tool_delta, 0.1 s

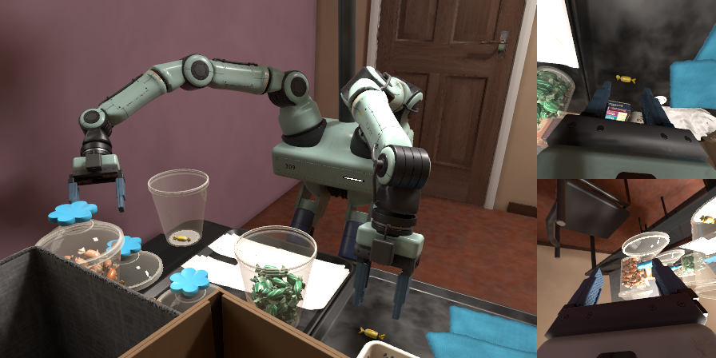R -383 424 851, 19 64 -74, 97 1 26, 86. L 173 458 563, -14 96 -24, 86 0 -51, 54. Camera 522, 0 39 92, 100 1 0

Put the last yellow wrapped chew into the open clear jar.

R500500500500500500500 L500500532500500500500
